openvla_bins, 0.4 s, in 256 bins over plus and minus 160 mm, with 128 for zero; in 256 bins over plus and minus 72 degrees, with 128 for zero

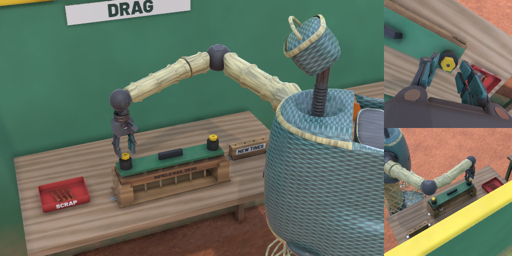R -279 90 2049, 1 86 50, -86 26 -44, 49. Camera 2116, 0 -86 -51

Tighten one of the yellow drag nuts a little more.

128 73 96 128 128 128 111
